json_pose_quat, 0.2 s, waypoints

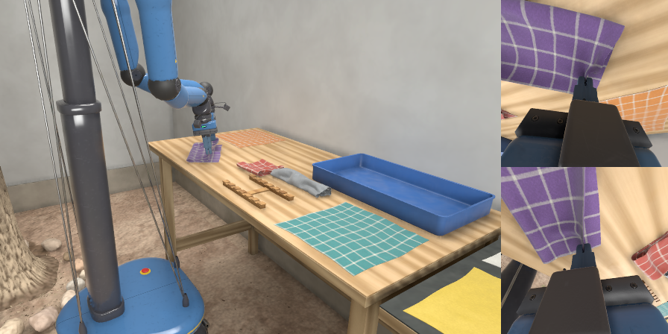R 352 6 44, 10 -10 -99, 85 -51 14, 2. L 462 186 46, 12 -6 -99, 53 85 1, 2. Base. Camera -301 -1316 478, 52 79 -32, 84 -54 1
{"right": {"position": [0.352, 0.006, 0.044], "rotation": [0.070, 0.869, 0.489, 0.020], "gripper": 0.002}, "left": {"position": [0.462, 0.186, 0.046], "rotation": [0.067, 0.273, 0.960, -0.014], "gripper": 0.002}, "base": [0.000, 0.000, 0.000]}

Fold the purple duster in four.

{"right": {"position": [0.357, 0.002, 0.037], "rotation": [0.083, 0.868, 0.489, 0.020], "gripper": 0.000}, "left": {"position": [0.468, 0.182, 0.040], "rotation": [0.056, 0.271, 0.961, -0.010], "gripper": 0.000}}
